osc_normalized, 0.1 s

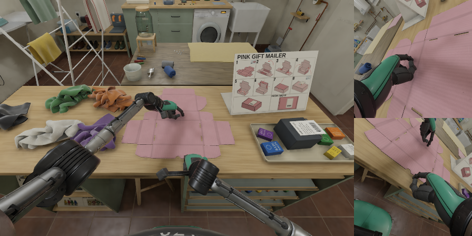R 312 -48 15, -10 0 -99, 99 -1 -10, 0, tips 33 78 95, 29 110 121, 6 40 64, -10 37 59, -22 37 55. L 602 27 6, 3 -5 -100, -63 77 -6, 0, tips 33 -78 94, 28 -110 121, 6 -40 64, -10 -37 59, -22 -38 54. Base. Head 0 46. Camera 89 1 571, 68 0 -73, 0 -100 0

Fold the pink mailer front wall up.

[0.004, -0.005, -0.002, 0.000, 0.000, 0.000, 1.00, 0.000, 0.000, 0.000, 0.000, 0.000, 0.000, 0.000, 0.000, 0.000, 0.000, 0.000, 0.000, 0.000, 0.000, 0.000, 0.000, 0.000, 0.000, 0.000, 0.000, 0.000, 1.00, 0.000, 0.000, 0.000, 0.000, 0.000, 0.000, 0.000, 0.000, 0.000, 0.000, 0.000, 0.000, 0.000, 0.000, 0.000, 0.000, 0.000, 0.000, 0.000, 0.000]
